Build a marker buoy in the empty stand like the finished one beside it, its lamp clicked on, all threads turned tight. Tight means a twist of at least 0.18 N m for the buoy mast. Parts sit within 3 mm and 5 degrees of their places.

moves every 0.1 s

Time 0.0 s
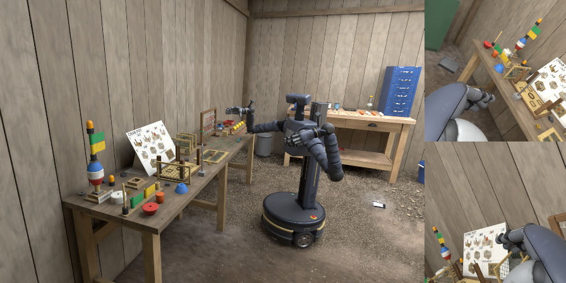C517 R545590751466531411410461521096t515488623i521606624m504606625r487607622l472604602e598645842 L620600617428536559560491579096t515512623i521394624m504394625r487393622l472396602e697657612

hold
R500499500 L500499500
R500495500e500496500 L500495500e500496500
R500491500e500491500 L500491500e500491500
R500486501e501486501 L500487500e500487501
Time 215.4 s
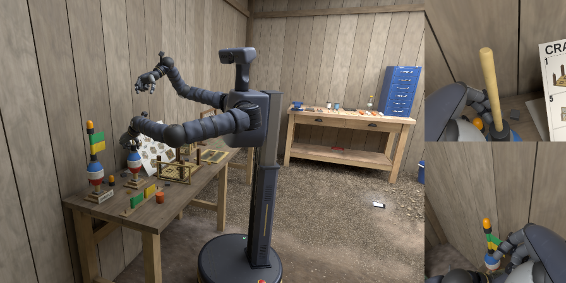C517 R415532571504576436400500495033t515514624i515579625m507544574r490540566l479539560e454540670 L394608577509587548598500482038t515480624i524426626m506426625r490459563l478460556e465565487

L503501501500465500500r500500502l500500502e505526503
L502499500500461500500r500500502
L502498500500458500500r500500502
L503499501500458500500l500500501e492502529
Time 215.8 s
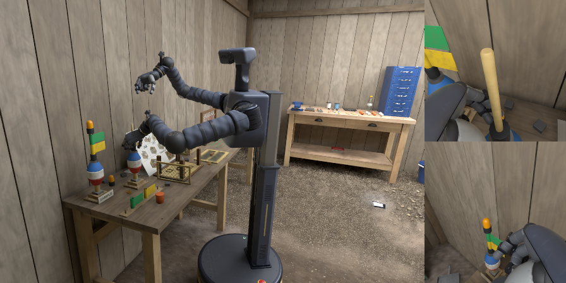C517 R415532571504577436400500495033t515514624i515579625m507544574r490540566l479539560e454540670 L394607577478587545590499545038t515480624i524426626m506426625r490460566l478460558e465574495

L503499502500465501500
L502499502500473501500
L501501500499484500500l501501501
hold
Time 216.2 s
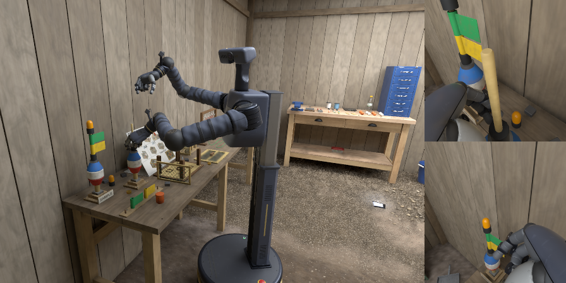C517 R415532571504576436400500495033t515514624i515579625m507544574r490540566l479539560e454540670 L394607577467586538575501566038t515480624i524426626m506426625r490460566l479461559e463574502

hold
hold
L500500500500500499500t500497500i500504500m500503500
L499500500t500495500i500506500m500505500
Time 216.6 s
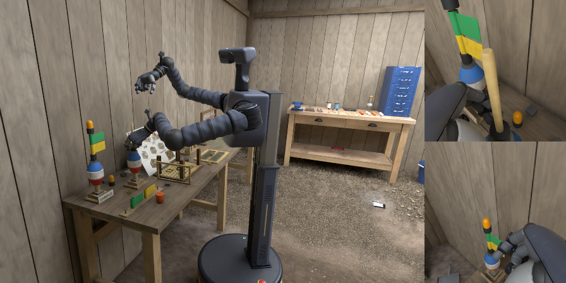C517 R415532571504576436400500495033t515514624i515579625m507544574r490540566l479539560e454540670 L394607577467587537575500566036t515479624i524428626m506428625r490460566l479461560e463574502

L499499500i500506500m500505500
Lt500496500i500506500m500505500
Lt500496500i500506500m500505500
Li500506500m500505500
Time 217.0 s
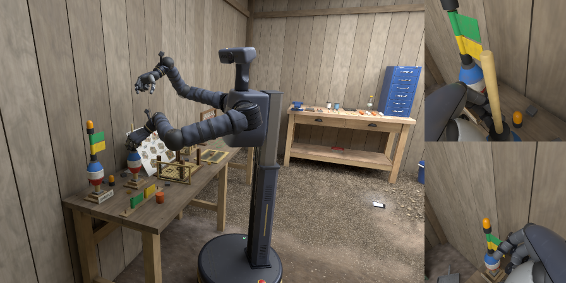C517 R415532571504576436400500495033t515514624i515579625m507544574r490540566l479539560e454540670 L394607577467587537575500566024t515474624i524435626m506434625r490460566l479461560e463574503

Lt500496500i499506500m500505500
L500500500500501500500t500501500i499501499m500505500
L500500500500505500500t500492498i499505498m500503498e500496493
L500501499500511500500t502477493i498511496m500508496r500500497l500500498
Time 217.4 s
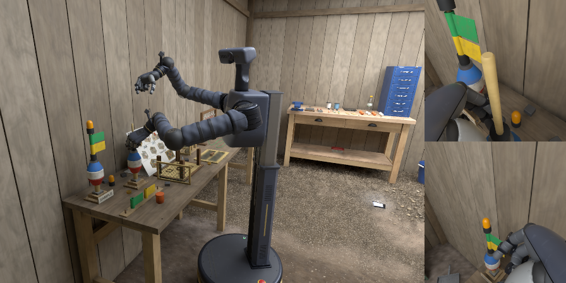C517 R415532571504576436400500495033t515514624i515579625m507544574r490540566l479539560e454540670 L394607577469587539579500562021t515474624i524437625m506437625r490460566l479461559e463573501

L499500498500520500500t504464486i497517494m499513493
L498500498501528500500t504463484i497519493m499516493r500500497l501500497
L497501499501536499500i497520492m499517492r500500497l501499497
L497501499500541499500r500500497e506490475
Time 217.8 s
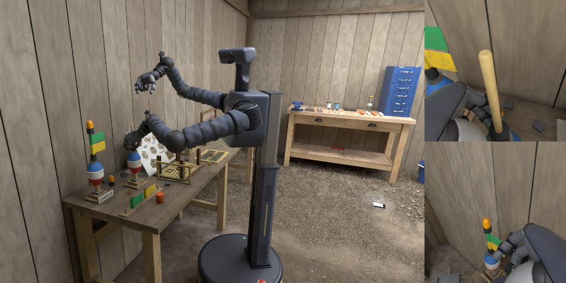C517 R415532571504576436400500495033t515514624i515579625m507544574r490540566l479539560e454540670 L394608577490587548598499522018t516471624i524438625m505437624r490460562l479460556e465573491

L497501499500540500500t503465484r500500497l500500498
L497501500501537500500r500500497l500500498
L496501500501534500500e497494503
L496501500501532500500t502465484r500499497l500499498
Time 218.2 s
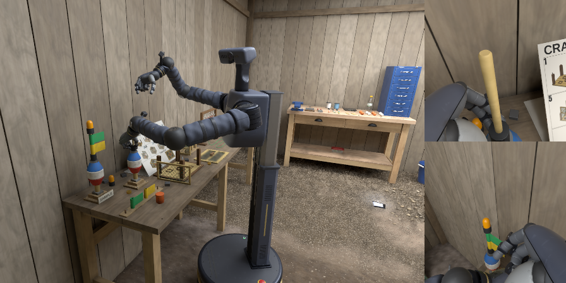C517 R415532571504576436400500495033t515514624i515579625m507544574r490540566l479539560e454540670 L393607577516587547595499470018t516471624i524438625m505437624r490460559l479460554e466569488

L497501501501531500500
L498501502501529500500e492502527
L499501502500525500500m500516493r499499499l500499499
L500500501500517501500
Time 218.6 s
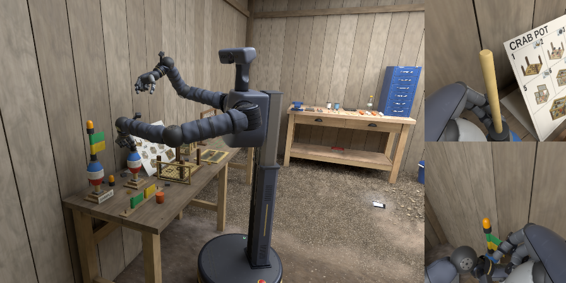C517 R415532571504577436400500495033t515514624i515579625m507544574r490540566l479539560e454540670 L393607577533586538577499436018t516471624i524438625m505437624r490459557l479459552e462569498

hold
L500500500500502500500r500499499l500499499
hold
hold
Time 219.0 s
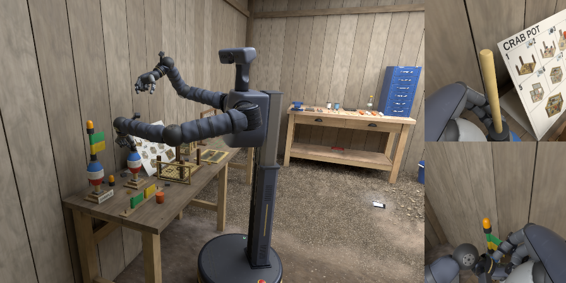C517 R415532571504577436400500495033t515514624i515579625m507544574r490540566l479539560e454540670 L393607577534587537574500433018t516471624i524438625m505437624r490458556l478458551e462569501

Lt501468487i497518494m500515494r500499499
Lt500485496i499508498m500507498
Lt500501500i500499500m499500500r500501500
L500501499500499500500t500502500i500498500m500499500r500501501
L501501499500495500500t500502500i500497500m500497500
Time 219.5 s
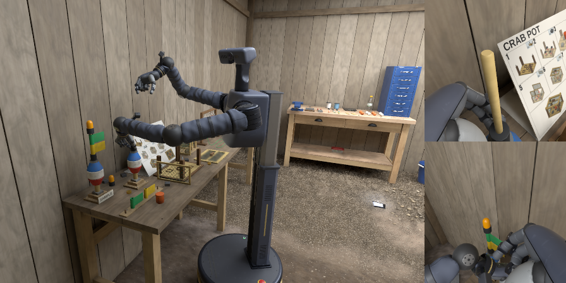C517 R415532571504576436400500495033t515514624i515579625m507544574r490540566l479539560e454540670 L393607577533587537575500433022t516473624i524436626m505436625r490458556l478458551e462569501

L501501499500490500500t500503500i500497500m500496500
L501500498500481500500t500508500i500491500m500490500r500501502l501502502
L502500498500473500500t500506500i500492499r500501506l500501503
L504499498500469500500m501495500l501502505
